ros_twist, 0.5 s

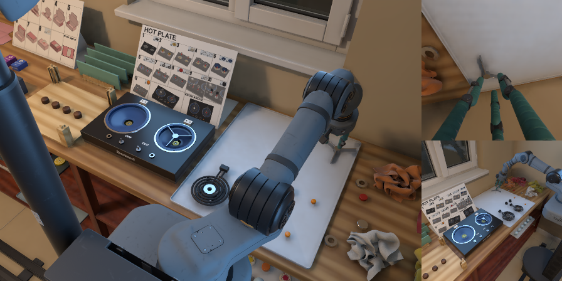R 794 -115 75, 40 0 -92, -45 87 -20, 41. Base. Camera -227 -198 982, 62 35 -70, 50 -87 1

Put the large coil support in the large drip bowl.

twist: {linear: {x: 0.019, y: -0.035, z: -0.020}, angular: {x: 0.01, y: -0.03, z: 0.00}}
gripper: {position: 0.041}
cmd_vel: {linear: {x: 0.000, y: 0.000}, angular: {z: 0.000}}
